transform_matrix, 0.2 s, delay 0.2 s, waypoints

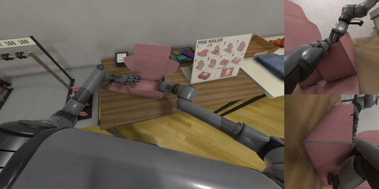R 552 -59 816, 71 2 -70, 3 100 6, 3, tips 12 38 120, 24 57 122, 6 59 122, -14 60 121. L 515 180 791, -3 -59 -81, -31 78 -55, 28, tips 58 -103 74, 33 -143 97, 6 -153 101, -22 -143 98. Base. Head 12 58. Camera 110 13 1371, 52 11 -84, 20 -98 0
right matrix: -0.702 0.031 0.711 0.552 0.063 0.998 0.019 -0.059 -0.709 0.058 -0.703 0.816; gripper: 0.003; thumb: 0.012 0.038 0.120; index: 0.024 0.057 0.122; middle: 0.006 0.059 0.122; ring: -0.014 0.060 0.121
left matrix: -0.949 -0.314 -0.035 0.515 -0.235 0.776 -0.586 0.180 0.211 -0.548 -0.810 0.791; gripper: 0.028; thumb: 0.058 -0.103 0.074; index: 0.033 -0.143 0.097; middle: 0.006 -0.153 0.101; ring: -0.022 -0.143 0.098
base: 0.000 0.000 0.000
head: 0.202 1.012

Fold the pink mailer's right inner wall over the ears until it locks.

right matrix: -0.708 0.033 0.706 0.557 0.063 0.998 0.016 -0.062 -0.704 0.056 -0.708 0.792; gripper: 0.000; thumb: 0.017 0.041 0.120; index: 0.024 0.059 0.123; middle: 0.006 0.061 0.123; ring: -0.014 0.058 0.120
left matrix: -0.946 -0.320 -0.049 0.515 -0.235 0.782 -0.578 0.181 0.224 -0.535 -0.815 0.781; thumb: 0.058 -0.104 0.073; index: 0.033 -0.144 0.096; middle: 0.006 -0.152 0.102; ring: -0.021 -0.141 0.100
base: 0.000 0.000 0.001
